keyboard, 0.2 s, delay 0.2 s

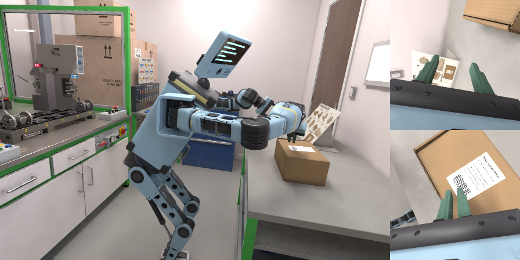R 500 320 1090, 31 79 53, 86 1 -51, 10. L 511 252 1351, 85 50 -15, -50 86 8, 60. Base. Camera 485, 2 26 96, 100 -6 0

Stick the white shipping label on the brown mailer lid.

R> a10 r18 s38 z24
